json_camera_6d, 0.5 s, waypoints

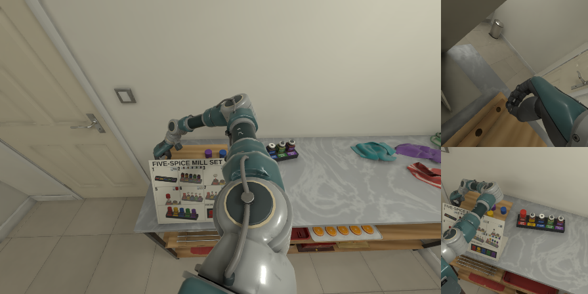R -286 83 773, 0 71 70, -94 24 -24, 2, tips 15 39 124, 24 58 126, 6 54 124, -10 43 56, -22 42 51. Base. Head -70 45. Camera 710, 0 -71 -71
{"arm": {"position": [-0.286, 0.083, 0.773], "rotation": [0.339, 0.661, -0.670, -0.941, 0.236, -0.244], "gripper": 0.002, "thumb": [0.015, 0.039, 0.124], "index": [0.024, 0.058, 0.126], "middle": [0.006, 0.054, 0.124], "ring": [-0.010, 0.043, 0.056], "little": [-0.022, 0.042, 0.051]}, "base": [0.000, 0.000, 0.000], "head": [-1.222, 0.780]}

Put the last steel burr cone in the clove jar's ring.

{"arm": {"position": [-0.283, 0.082, 0.772], "rotation": [0.339, 0.662, -0.669, -0.941, 0.233, -0.246], "gripper": 0.000, "thumb": [0.017, 0.051, 0.120], "index": [0.022, 0.048, 0.123], "middle": [0.006, 0.051, 0.123], "ring": [-0.011, 0.042, 0.056], "little": [-0.021, 0.041, 0.051]}, "base": [-0.085, -0.037, -0.002], "head": [-1.221, 0.780]}
